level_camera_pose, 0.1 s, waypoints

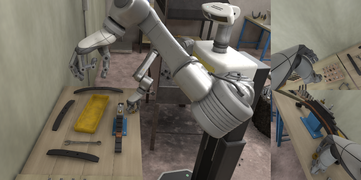R 32 935 1246, 0 100 0, -84 0 -54, 17, tips 16 29 122, 17 77 123, 7 48 69, -11 46 62. L -117 315 606, 0 100 0, 98 0 19, 49, tips 13 -18 134, 25 -83 135, 6 -83 135, -11 -44 71. Base. Camera 939, 3 52 86, 100 -5 0
R508734561500600500416500446017t500500500i500500500m500500500r500500500 L471579401500600500598500519049t500500500i500500500m500500500r500500500 B500500500

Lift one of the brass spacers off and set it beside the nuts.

R508726560501600500416500446018t500498500i500497500m500499511r500497509 L471579401500600500598500519050r499500500 B500500501
